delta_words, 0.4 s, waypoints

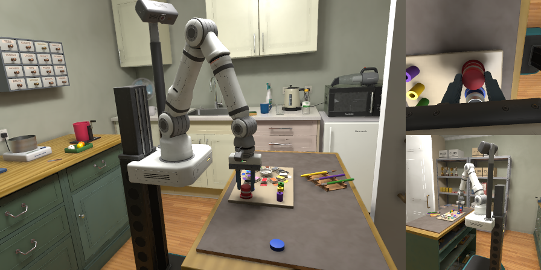R 129 421 878, 0 100 0, -95 0 30, 37. Base. Camera 486, -2 24 97, 100 7 0

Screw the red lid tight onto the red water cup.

R down 4 cw 6 close 8
